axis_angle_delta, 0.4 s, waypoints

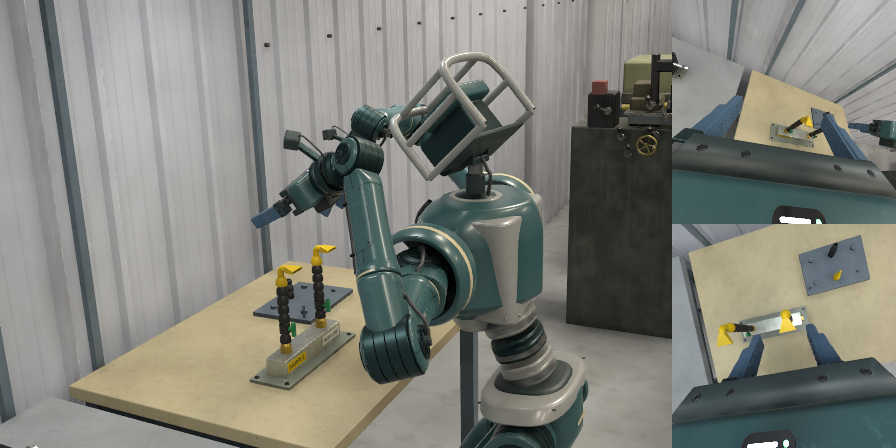R 364 -26 341, 45 0 -89, 0 -100 -1, 60. L 260 338 448, 87 -21 -46, -8 -96 28, 110. Base. Camera -496 1464 790, 48 -83 -27, -87 -48 -5

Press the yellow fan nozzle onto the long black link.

right position: -0.4 0.0 1.2; rotation: -0.05 0.67 -0.74 0.1
left position: 0.0 0.0 0.0
base: 0.0 0.0 0.0
